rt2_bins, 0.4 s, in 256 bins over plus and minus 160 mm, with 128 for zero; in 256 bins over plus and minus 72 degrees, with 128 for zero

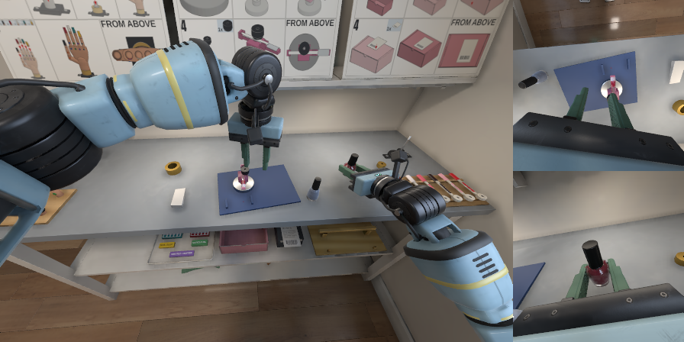R 641 -309 830, 93 20 -31, 22 -98 1, 34. L 571 -10 916, 1 0 -100, 27 96 0, 38. Base. Head -1 43. Camera 229 -2 1209, 73 -2 -68, -3 -100 0

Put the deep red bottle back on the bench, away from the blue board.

0 128 127 110 128 128 128 210 128 128 128 128 128 128 168 128 128 128 128 128
